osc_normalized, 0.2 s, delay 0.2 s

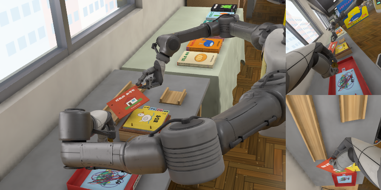R 644 -190 143, 66 70 -29, -29 -12 -95, 0, tips 18 44 132, 19 56 132, 7 48 68, -11 46 60. L 554 315 213, 0 -31 -95, -17 94 -30, 17, tips 16 -32 134, 25 -65 135, 7 -65 134, -11 -47 60. Base. Camera 139 1069 816, 32 -82 -47, -94 -34 -5

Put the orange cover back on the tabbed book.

[-0.036, 0.100, -0.062, 0.142, -0.054, 0.347, 1.00, 0.000, 0.000, 0.000, 0.000, 0.000, 0.000, 0.000, 0.000, 0.000, 0.000, 0.000, 0.000, 0.000, 0.000, 0.000, 0.000, 0.000, 0.000, 0.98, 0.000, 0.000, 0.000, 0.000, 0.000, 0.000, 0.000, 0.000, 0.000, 0.000, 0.000, 0.000, 0.000, 0.000, 0.000]
